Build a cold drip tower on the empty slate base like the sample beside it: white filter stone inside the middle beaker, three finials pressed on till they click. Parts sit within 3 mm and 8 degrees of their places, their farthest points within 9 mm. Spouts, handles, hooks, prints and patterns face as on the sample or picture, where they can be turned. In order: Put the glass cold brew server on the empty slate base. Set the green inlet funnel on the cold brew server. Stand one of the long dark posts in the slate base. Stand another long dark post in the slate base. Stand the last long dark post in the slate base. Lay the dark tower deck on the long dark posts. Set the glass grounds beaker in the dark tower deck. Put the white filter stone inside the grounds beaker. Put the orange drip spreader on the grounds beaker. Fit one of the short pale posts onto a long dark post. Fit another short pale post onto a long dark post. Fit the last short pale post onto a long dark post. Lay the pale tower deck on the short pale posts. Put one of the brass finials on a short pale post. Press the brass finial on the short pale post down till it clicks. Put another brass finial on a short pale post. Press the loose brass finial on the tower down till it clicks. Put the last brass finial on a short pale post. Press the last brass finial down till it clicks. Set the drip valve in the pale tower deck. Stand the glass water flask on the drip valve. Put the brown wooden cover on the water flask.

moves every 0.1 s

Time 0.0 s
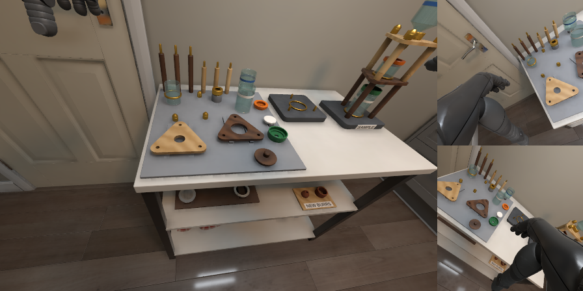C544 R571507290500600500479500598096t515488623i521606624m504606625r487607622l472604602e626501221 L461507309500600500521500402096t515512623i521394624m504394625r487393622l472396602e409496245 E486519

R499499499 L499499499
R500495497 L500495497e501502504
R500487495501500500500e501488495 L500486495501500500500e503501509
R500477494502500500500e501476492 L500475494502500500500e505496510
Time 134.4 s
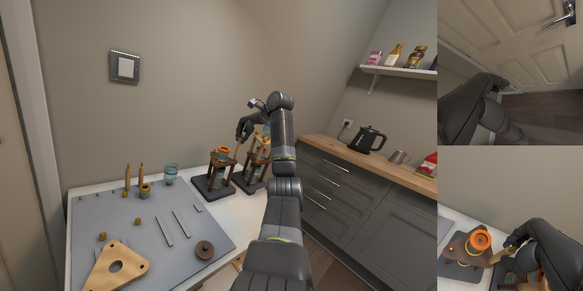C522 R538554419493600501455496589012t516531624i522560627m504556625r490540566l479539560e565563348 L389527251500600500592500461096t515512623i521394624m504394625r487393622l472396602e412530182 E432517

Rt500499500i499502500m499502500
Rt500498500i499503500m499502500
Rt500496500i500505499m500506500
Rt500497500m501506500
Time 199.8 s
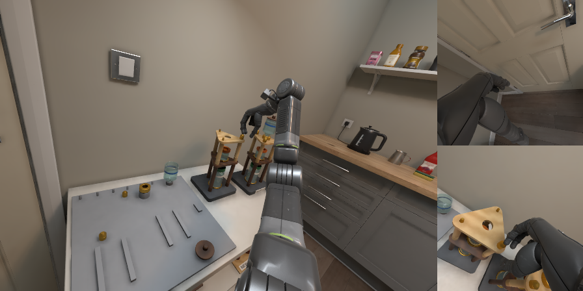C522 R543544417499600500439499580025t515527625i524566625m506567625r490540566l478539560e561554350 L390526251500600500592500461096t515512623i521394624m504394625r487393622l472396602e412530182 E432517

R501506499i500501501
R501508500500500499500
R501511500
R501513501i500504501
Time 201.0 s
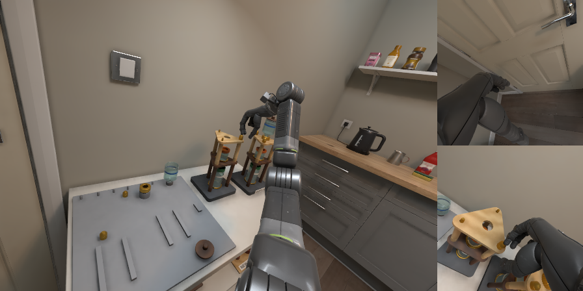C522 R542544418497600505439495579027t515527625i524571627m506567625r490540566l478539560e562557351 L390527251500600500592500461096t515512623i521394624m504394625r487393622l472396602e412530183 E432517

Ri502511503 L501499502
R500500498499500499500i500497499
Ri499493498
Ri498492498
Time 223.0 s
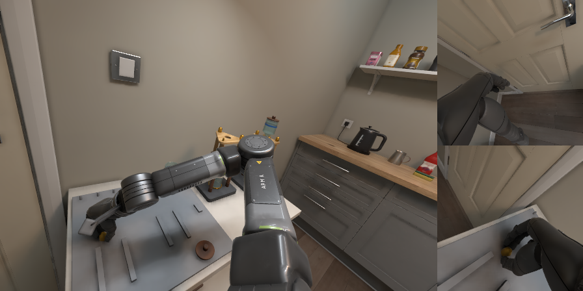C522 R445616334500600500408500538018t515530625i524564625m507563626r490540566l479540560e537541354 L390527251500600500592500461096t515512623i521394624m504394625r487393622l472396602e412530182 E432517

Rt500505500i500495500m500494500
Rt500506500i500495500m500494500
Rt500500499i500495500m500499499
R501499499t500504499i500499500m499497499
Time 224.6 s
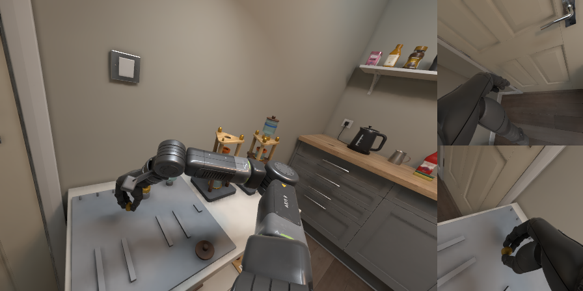C522 R458596347499600500408500538010t515534625i523560625m506558626r490541558l478541553e558559351 L390527251500600500592500461096t515512623i521394624m504394625r487393622l472396602e412530182 E432517

R532465528r500501499l500501498
R531465529i499494498r500501499
R531465529
R532465530r499501499
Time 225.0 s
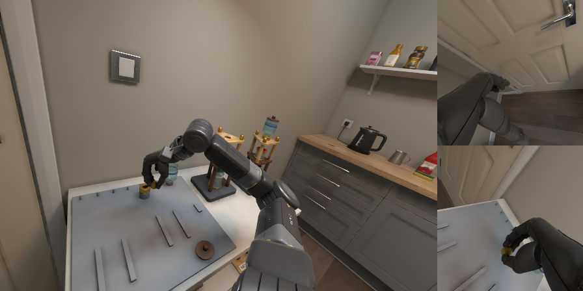C522 R471582360499600500408500538009t515534625i523560625m507558626r490542557l478542551e562571349 L390527251500600500592500461096t515512623i521394624m504394625r487393622l472396602e412530182 E432517

R533465530
R532465530
R532465530
R532466530
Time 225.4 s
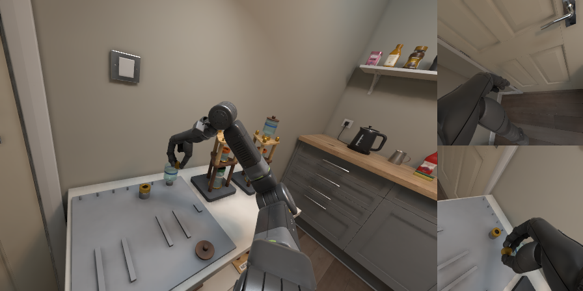C522 R485568372500600499408500538009t515534625i523559625m507558626r490542556l478542551e562572349 L390527251500600500592500461096t515512623i521394624m504394625r487393622l472396602e412530182 E432517

R532467530
R533467530
R533468530
R533468530
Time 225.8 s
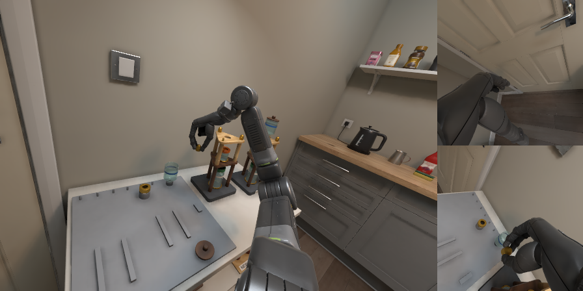C522 R498555385500600499408500538009t515534625i523559625m507558626r490542556l478542551e561566350 L390527251500600500592500461096t515512623i521394624m504394625r487393622l472396602e412530182 E432517

R534469531
R533472530
R531477528
R528483525
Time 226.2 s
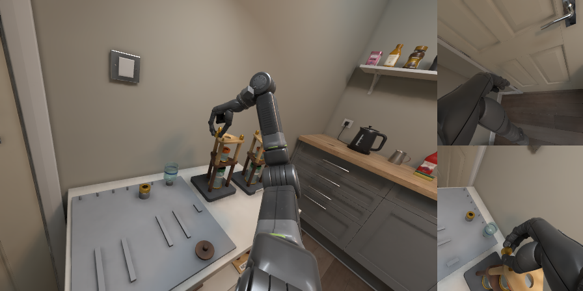C522 R512544398500600499408500538009t515534625i523559625m507558626r490542556l478542551e560554350 L390527251500600500592500461096t515512623i521394624m504394625r487393622l472396602e412531182 E432517

R519494517
R510503508
R504505503t500510497i500496499m499495498r500501499
Rt500508498m500496498r500501500l500500501
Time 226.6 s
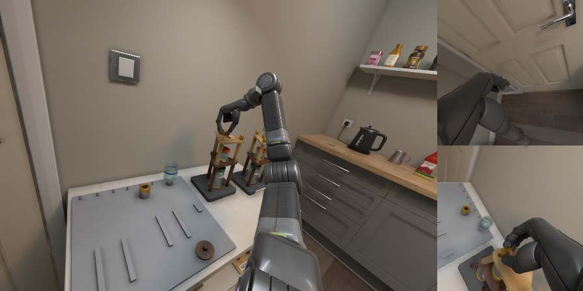C522 R517544404500600500408500538009t515534625i524559625m506558626r490542556l478542551e560552350 L389527251500600500592500461096t515512623i521394624m504394625r487393622l472396602e412531182 E432517

R500498498501500500500m500496498
R500498498r500500501l501499501
R501499498i499497499
R502501498501500500500
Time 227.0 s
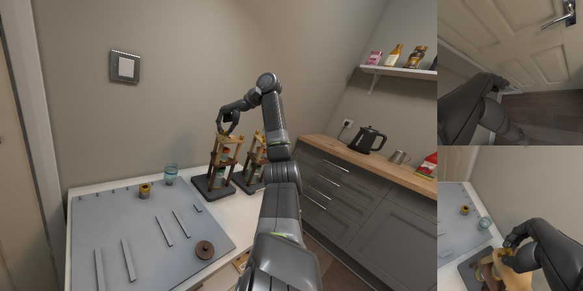C522 R517544404500600500408500538010t514534625i524559625m507558626r490543557l478541552e560553350 L390527251500600500592500461096t515512623i521394624m504394625r487393622l472396602e412531182 E432517

R502502497502500500500
R502503497502500500500
R502502498
R501503498
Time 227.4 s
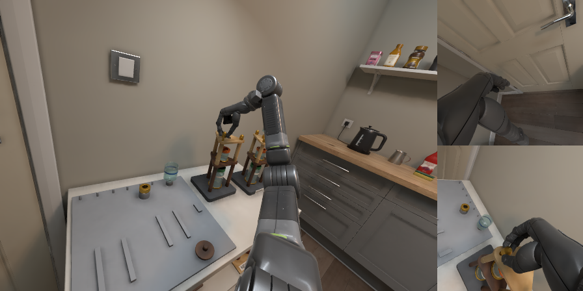C522 R518546403500600502408499538010t514534625i524560625m507558626r490543557l479541552e560556350 L390527251500600500592500461096t515512623i521394624m504394625r487393622l472396602e412531182 E432517

R500503498
R500504498
R501504499
R501505499
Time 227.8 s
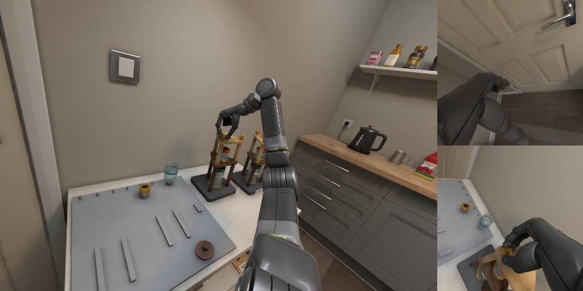C522 R518548403500600502408499538010t514534625i524560625m507558626r490543557l479541552e561558350 L390527251500600500592500461096t515512623i521394624m504394625r487393622l472396602e412531182 E432517

R501504498
R500504498
R500504499
R501498499t502509497i499496498
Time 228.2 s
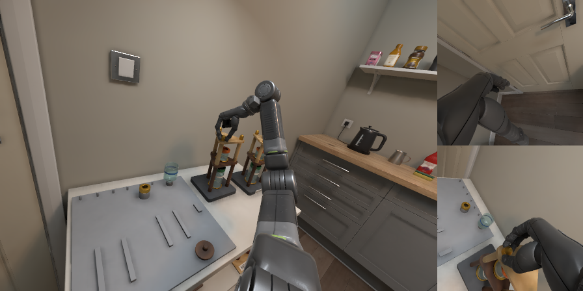C522 R518550403500600503408499538009t514534625i524559625m507558626r490543557l479541552e561560350 L389527251500600500592500461096t515512623i521394624m504394625r487393622l472396602e412531182 E432517

Rt502510497
Rr500500499
Ri499495499l500501499
hold
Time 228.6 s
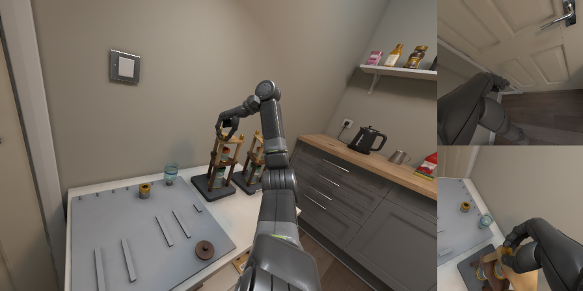C522 R518550403500600502408499538009t515534625i524560625m507558626r490542557l478541551e561559350 L390527251500600500592500461096t515512623i521394624m504394625r487393622l472396602e412531182 E432517

hold
Rt500507498i499496499
Rt500503499i500499499m500499499
Rt500499500i500501500m500501500
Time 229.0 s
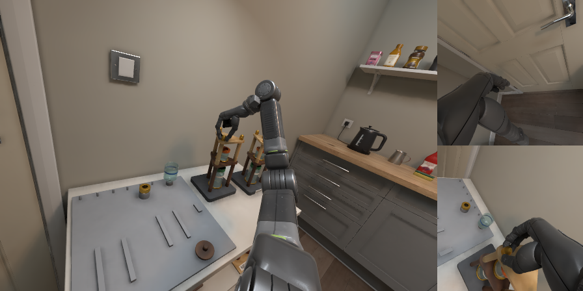C522 R518550403500600502408499538010t515534625i524560625m507558626r490543556l478542551e561559350 L390527251500600500592500461096t515512623i521394624m504394625r487393622l472396602e412531182 E432517

Rt500499500m500501500
Rt500498500i500502500m500502500
Rt500498500i500503500m500503500
Rt500495500i500506500m500507500r500500501l500499501
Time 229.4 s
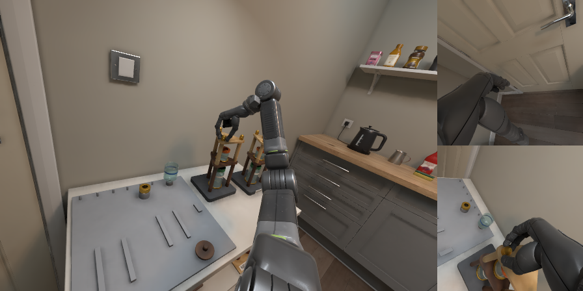C522 R518550403500600502408499538015t515532625i524562625m507561626r490543556l478542551e561559350 L390527251500600500592500461096t515512623i521394624m504394625r487393622l472396602e412531182 E432517

Rt500495500i500506500m500507500r500500503l500500503
Ri500503500r500499503l500499504
Rr500498507l501498506
hold
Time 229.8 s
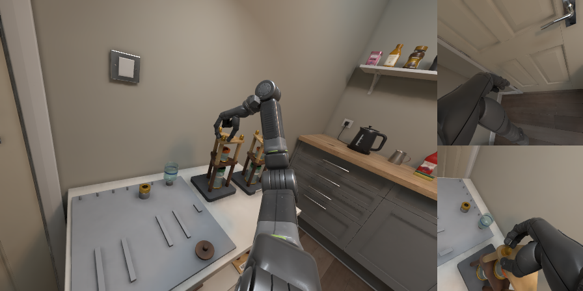C522 R518550403500600502408499538025t515527625i524567625m507567626r490541560l478541555e561559350 L390527251500600500592500461096t515512623i521394624m504394625r487393622l472396602e412531182 E432517

R500493499r500500504l500500502
R501487499m500499500r500500502l500500502
R505484499r500500502
R509484499499500500500
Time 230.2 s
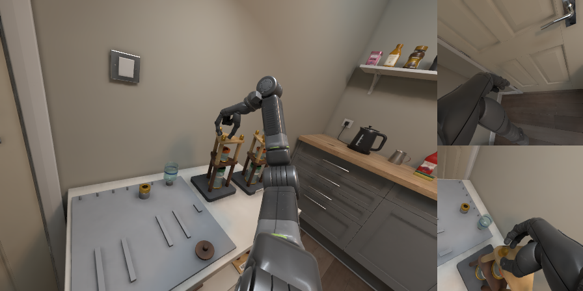C522 R519546404500600502408499538025t515527625i524567625m507567626r490541565l478540559e561556350 L390527251500600500592500461096t515512623i521394624m504394625r487393622l472396602e412530182 E432517

R511489499498500500500
R511495500
R507498500499500500500
R503498499
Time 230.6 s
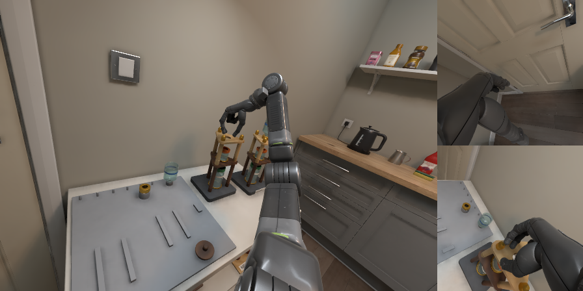C522 R522544404500600500408500538025t515527625i524567625m507567626r490541566l478540559e560553350 L389527251500600500592500461096t515512623i521394624m504394625r487393622l472396602e412531182 E432517

hold
hold
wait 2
R501499498
hold
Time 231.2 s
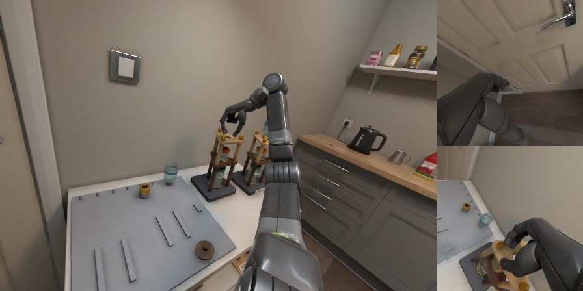C522 R522543404500600500408500538025t515527625i524567625m507567626r490541566l478540559e561553350 L389527251500600500592500461096t515512623i521394624m504394625r487393622l472396602e412531182 E432517

hold
hold
R502499498
R503500498
R504502498
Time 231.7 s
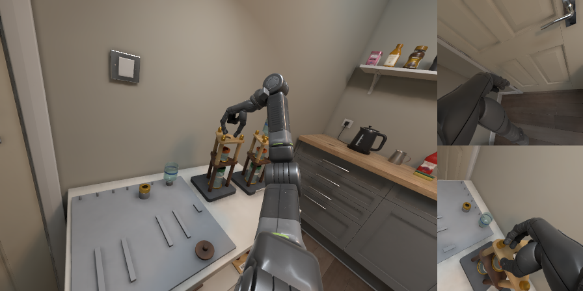C522 R523544404500600500408500538025t515527625i524567625m507567626r490541566l478540559e561553350 L389527251500600500592500461096t515512623i521394624m504394625r487393622l472396602e412531182 E432517

R503503498
R501504499
R501506499
R501508500
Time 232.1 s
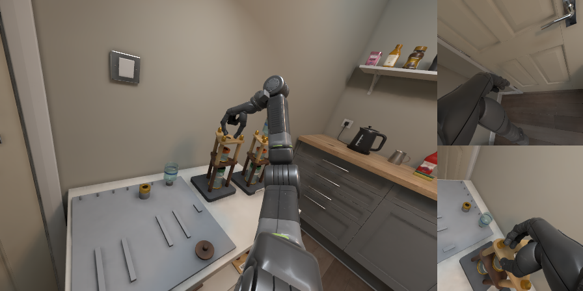C522 R523545404499600501408499538024t515527625i524565624m507567626r490541566l478540559e561555351 L389527251500600500592500461096t515512623i521394624m504394625r487393622l472396602e412531183 E432517

R501510501i500502501
R501512501
R501514501i500505502
R501499500500500500500
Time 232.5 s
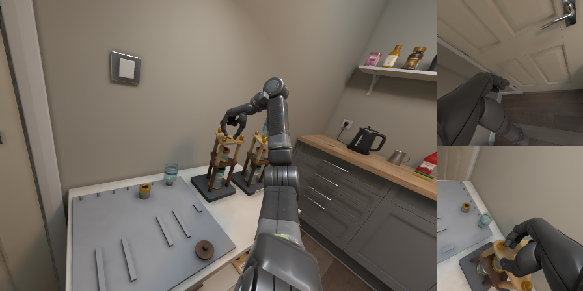C522 R523545404498600501408498538022t515527625i523562623m507567626r490541566l478540559e561556351 L389527251500600500592500461096t515512623i521394624m504394625r487393622l472396602e412531183 E432517

R501499501499500499500i501509504
Ri501507502
Ri501503501
hold
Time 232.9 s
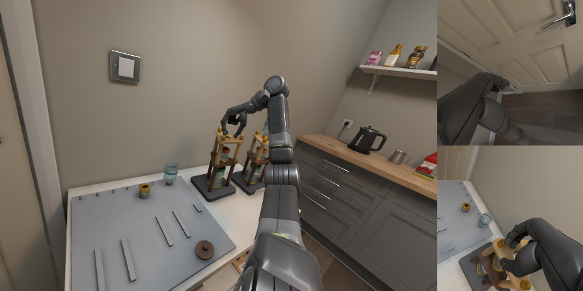C522 R523545404498600500408498538026t515527625i524568626m507567626r490541566l478540559e561555350 L389527251500600500592500461096t515512623i521394624m504394625r487393622l472396602e412531183 E432517

Ri500501500
hold
Ri500501500
Ri500501500
R500496498500500498500t500496500i500505500m500504500
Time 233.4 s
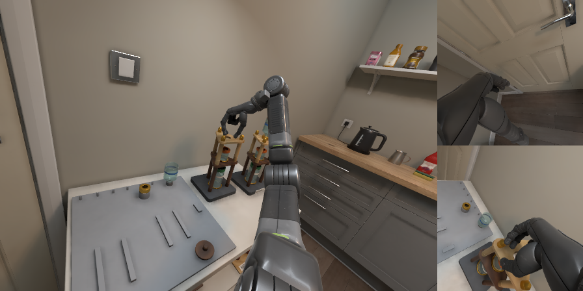C522 R523545404499600500408499538025t515527625i524567626m507567626r490541566l478540559e561555350 L389527251500600500592500461096t515512623i521394624m504394625r487393622l472396602e412531182 E432517

R499488498t500490500i500512500m500510500
R490486495t500487500i500514500m500513500
R474496490500500500500i500508500
R461511486
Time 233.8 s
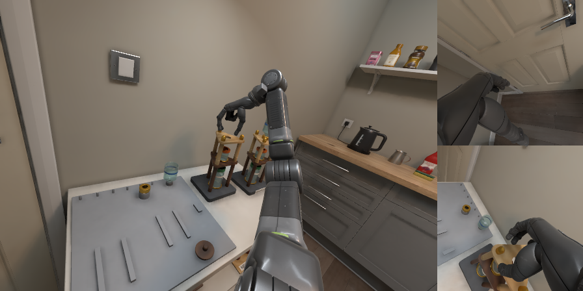C522 R518542402500600500408500538050t515515625i524581626m507579626r490541566l478540559e560551350 L389527251500600500592500461096t515512623i521394624m504394625r487393622l472396602e412531182 E432517

R457524485
R457532485i500499500
R458535485
R459537485
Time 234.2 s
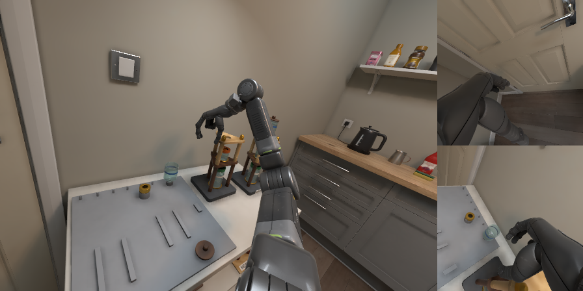C522 R501554397501600500408501538052t515513625i524580626m507580626r490541566l478540559e560560350 L390527251500600500592500461096t515512623i521394624m504394625r487393622l472396602e412530182 E432517

R460538485l501499500
R461538486
R460539486
R460539486
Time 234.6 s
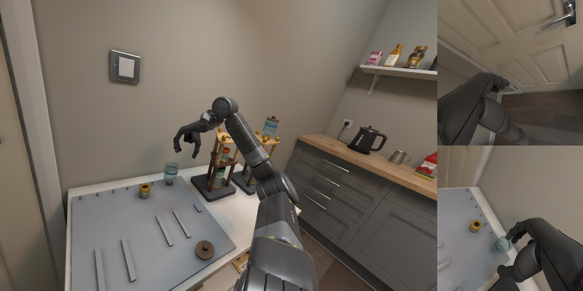C522 R483571391501600500408501538052t515513625i524580626m507580626r490540566l479539559e560565350 L390527251500600500592500461096t515512623i521394624m504394625r487393622l472396602e412530182 E432517

R462539487
R463539487
R463540487
R463538487
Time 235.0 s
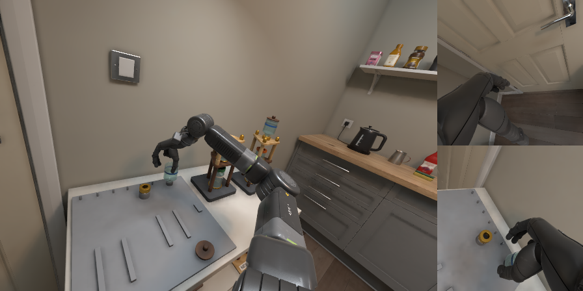C522 R467588386501600500407501538052t515513625i524580626m507580626r490540566l479539559e559561351 L390527251500600500592500461096t515512623i521394624m504394625r487393622l472396602e412530182 E432517

R466535488
R473529491
R481521493e487484503
R489511496e491493502
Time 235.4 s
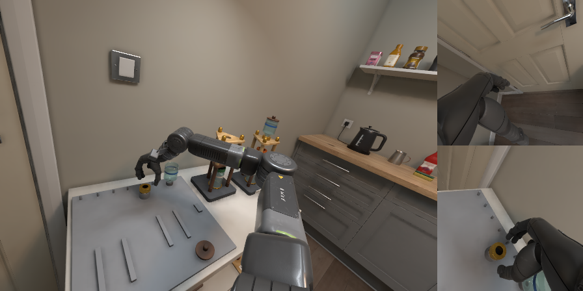C522 R456601382501600500408501538052t515513625i524580626m507580626r490540566l479539559e554550352 L390527251500600500592500461096t515512623i521394624m504394625r487393622l472396602e412530182 E432517

R496504498
hold
hold
hold
hold
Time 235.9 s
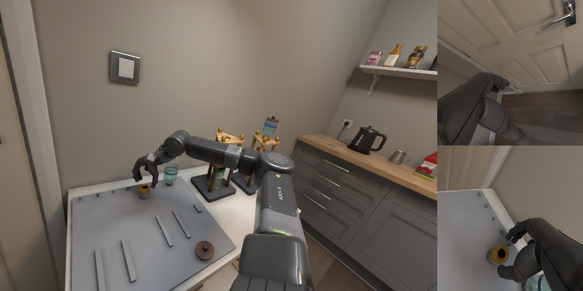C522 R454602382500600500408500538052t515513625i524580626m507580626r490540566l479539559e552550352 L389527251500600500592500461096t515512623i521394624m504394625r487393622l472396602e412531182 E432517

R500505499
R500512498500501501500
R501514498
R501511498
